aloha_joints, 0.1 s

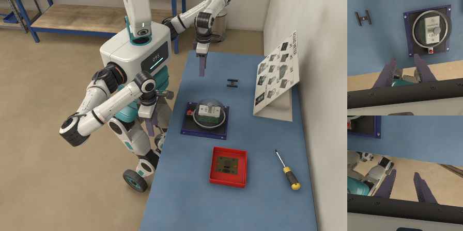R joints 104 66 -74 127 -67 109 -137, 321 -269 179, 0 0 -100, 39 -92 0, 50. L joints 127 38 -93 116 -55 94 -78, 329 124 222, 1 -1 -100, 38 -92 1, 50. Torso joints 325. Base. Camera 830 -787 1057, -40 53 -75, 82 56 -5
[2.218, 0.662, -1.622, 2.030, -0.962, 1.645, -1.369, 0.39, 1.817, 1.158, -1.284, 2.213, -1.167, 1.906, -2.398, 0.39, 0.325, 0.000, 0.000, 0.000]

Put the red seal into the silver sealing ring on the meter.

[2.227, 0.676, -1.615, 2.019, -0.951, 1.674, -1.384, 0.39, 1.818, 1.157, -1.284, 2.212, -1.168, 1.907, -2.397, 0.39, 0.325, 0.000, 0.000, 0.000]
